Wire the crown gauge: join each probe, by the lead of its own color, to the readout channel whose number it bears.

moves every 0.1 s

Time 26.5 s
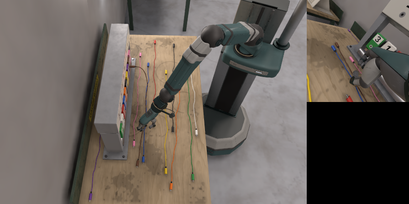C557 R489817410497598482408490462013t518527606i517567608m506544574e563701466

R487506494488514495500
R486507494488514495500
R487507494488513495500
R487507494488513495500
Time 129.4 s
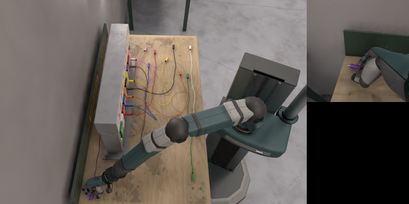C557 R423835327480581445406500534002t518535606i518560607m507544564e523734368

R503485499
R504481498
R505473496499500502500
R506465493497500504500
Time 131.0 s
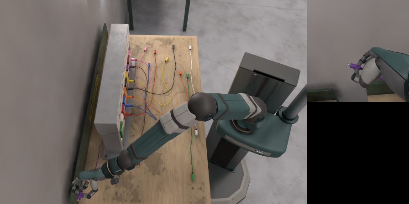C557 R428760310460555427409482537002t518536606i518560608m507545562e541687367

R501447489494499507500
R501447490493499507500
R501447490493500506500
R502447491493499506500
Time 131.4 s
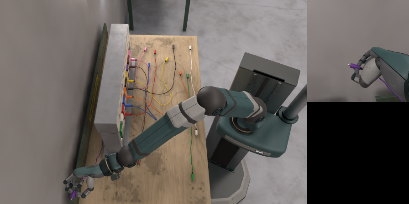C557 R428737306456544422410477538002t518536606i518560608m507545562e547680369

R502450492493499506500
R501453493494499506500
R501457493494499505500
R501460494494499504500
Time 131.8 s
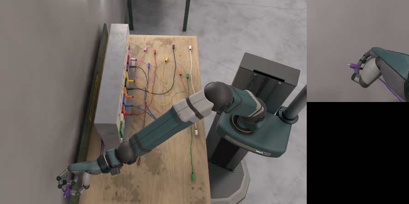C557 R428718303453534418412474539002t518536606i518560608m507545562e552675370

R501464496495500504500
R501467497496500504500
R501471497496499504500
R501474496496499503500
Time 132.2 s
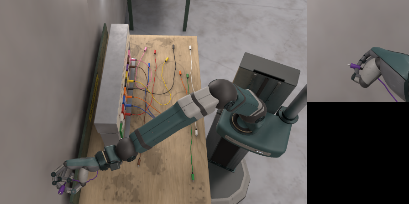C557 R429702301452525416413471541002t518536606i518560608m507545562e554673370

R501479497497500502500
R500482498498500502500
R500487499498500502500
R500492499
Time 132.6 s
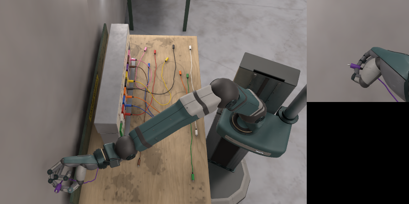C557 R429694300452521415414470541002t518536606i518560608m507545562e555672370

R500496499
R500498500
hold
hold
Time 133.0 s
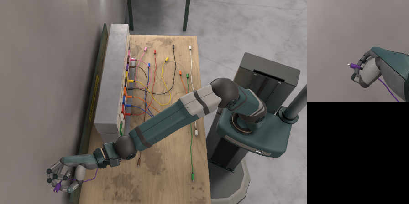C557 R429693300452520415414470542002t518536606i518560608m507545562e555672370

Rt500504498i501495497
B495500504
B487500511
B476500520
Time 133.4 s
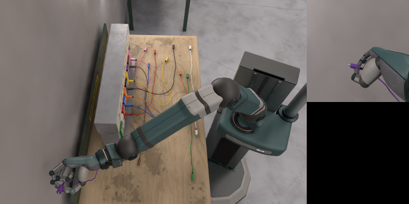C557 R431693299453520414413470540002t518535606i518560607m507545562e557672372

R503498502 B467499528
B458499536
R501499500 B451498542
R501499501500500500500 B444498547
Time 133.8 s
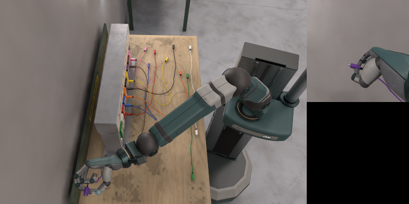C557 R453693296464520409409470530002t518535606i518560607m507545562e567672382

R501499501 B438497552
R501499501 B434497555
B431496558
B429496559
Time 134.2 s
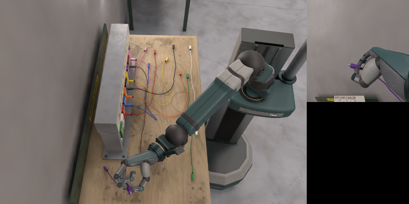C557 R485693298480520404406470514002t518535606i518560607m507545562e582672401

B430496559
B432496556
B434496555
B438497551
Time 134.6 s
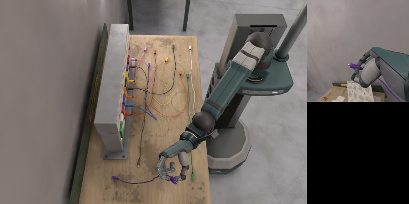C557 R516692305496520402405470498002t518535606i518560607m507545562e595672423

B443497546
B450498541
B458498535
R499501498 B467499528
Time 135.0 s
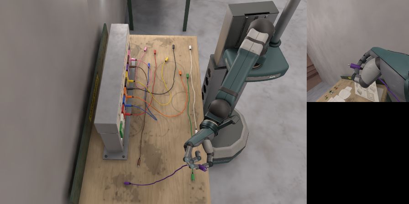C557 R534692313507520402405470488002t518535606i518560607m507545562e601672441

B476499520
R499501499 B486499511
R499501499
hold
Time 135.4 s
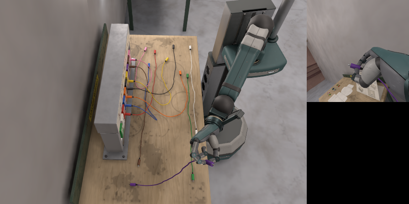C557 R540692317510520402406470484002t518535606i518560607m507545562e602672447

hold
hold
hold
hold
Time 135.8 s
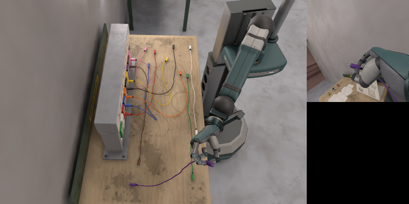C557 R540693316510520402406470484002t518535606i518560607m507545562e602672447

hold
hold
hold
B500500500
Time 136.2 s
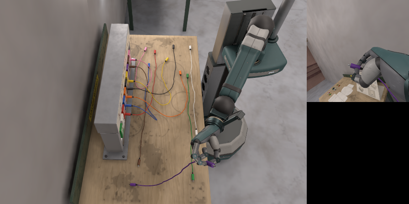C557 R540693316510520402406470484002t518535606i518560607m507545562e602672447

hold
R502500501
R507500505
R515500510500499500500
R523499516500498500500
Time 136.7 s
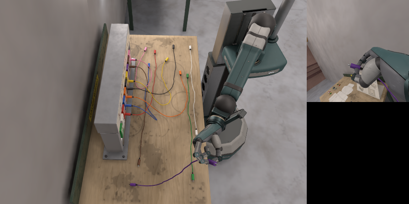C557 R543693318511520403406470483002t518535606i518560607m507545562e604670449

R529499521500498500500
R534499529500497500500t501505497
R535500536t501507497i501494498
R531501543502499497500t501508496i501493497
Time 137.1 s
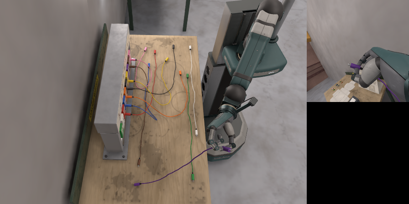C557 R554693328514519403407470481002t519535606i518560607m507545562e612662460

R523503547504500495500t501509496i502492496
R514503550505502493500t501510495i502491495
R505503552505504492500i502490495
R498503553505505492500
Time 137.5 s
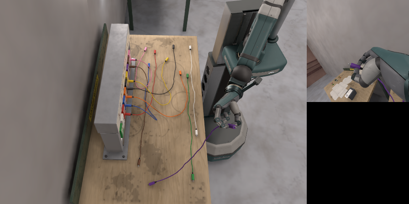C557 R562694351513523404404480482001t519536606i519559607m507545562e620655479

R492504553506507492500t501511494
R487504552506508492500
R483503551505509492500
R479503550505510491500
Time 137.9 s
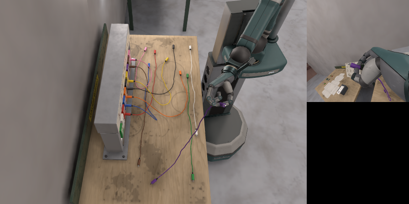C557 R558696373506529404401492491001t519536606i519559607m507545562e629653494

R476503549505511490500
R473502548504512490500
R470502547504513491500
R468503546504514490500
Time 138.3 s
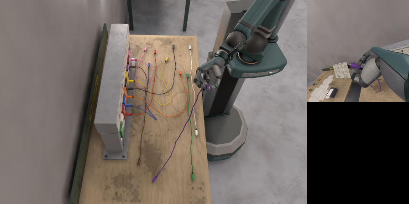C557 R547697393494534406401506508001t519536606i519559607m507545562e636653503

R466505545504514490500
R465506545503515490500
R465507544502515489500
R466510545502515489500
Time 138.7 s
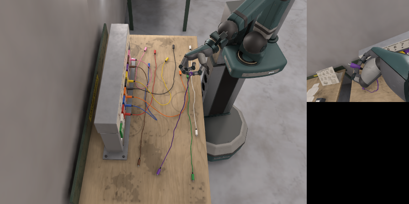C557 R534700411481540410406520529001t519536606i519559607m507545562e640654503

R467513545502515489500
R468516545502515489500
R470518545501515489500
R473521545501515489500
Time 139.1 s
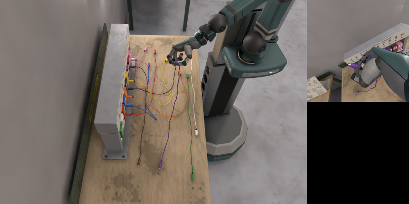C557 R521707429469545416418533548001t519536606i519559607m507545562e638653499

R475525546501515490500
R477528545500514490500
R479531544500514490500
R482533542500514489500
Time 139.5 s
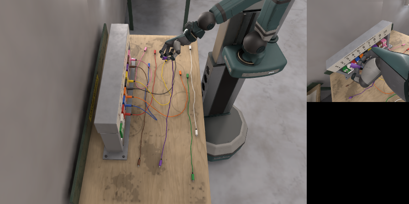C557 R512718446460550423435544562001t519536606i519559607m507545562e633653496

R484536541499514489500
R486538539499513490500
R488541537499512490500
R489542534499511490500
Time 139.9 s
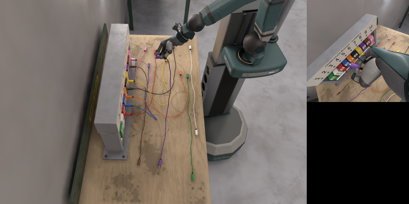C557 R506735462455556430455554572001t519536606i519559607m507545562e623653493

R490544532499511490500
R492545530499511491500
R493546529498511491500
R493546527498510490500
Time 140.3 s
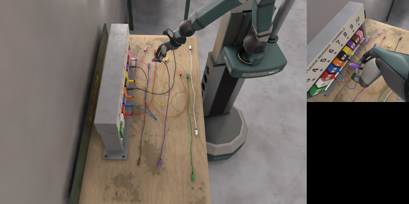C557 R502754474452560436475561576001t519536606i519559607m507545562e609655492

R492547526499510490500
R491548525498510490500
R490548525498510491500
R489547524498510491500
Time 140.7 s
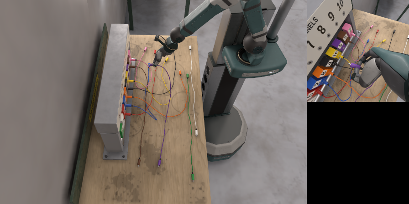C557 R499775484453566441495565576001t519536606i519559607m507545562e592661493

R486547523498509490500
R483547521498508490500
R484541517499507492500
R491523510499504496500
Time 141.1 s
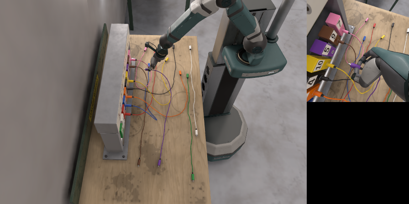C557 R492794492455571445514566574001t519536606i519559607m507545562e574673496

R498506504500502499500
Rt500510495
Rt500506497i500494498
Rt500504498i500496499
